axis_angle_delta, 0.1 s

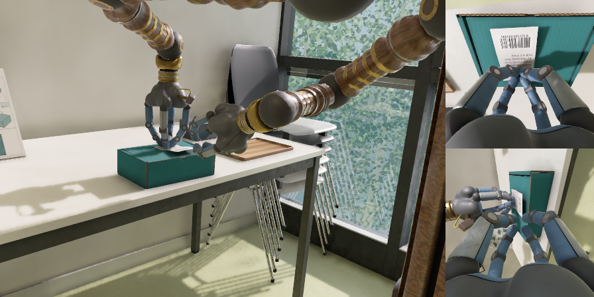R 592 -44 871, 90 -6 -44, -26 73 -63, 20, tips 0 -20 179, 21 -1 179, 0 20 179, -19 0 179. L 756 -57 833, 0 0 -100, -65 76 0, 6, tips 0 13 179, 13 0 179, 0 -13 178, -13 0 178. Base. Camera -200 715 1128, 66 -71 -24, -72 -69 6

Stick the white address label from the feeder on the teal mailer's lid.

right position: -0.9 0.2 0.2; rotation: -0.48 0.08 -0.87 0.4; gripper: 2.0; thumb: 0.0 0.0 0.0; index: -0.1 0.1 0.0; middle: 0.0 0.0 0.0; ring: 0.0 0.0 0.0
left position: 0.0 0.2 -0.9; rotation: 0.84 0.39 0.38 0.2; gripper: 1.4; thumb: 0.0 0.2 0.1; index: 0.1 0.0 0.1; middle: -0.2 -0.5 0.3; ring: -0.5 -0.2 0.3
base: 0.0 0.0 0.0
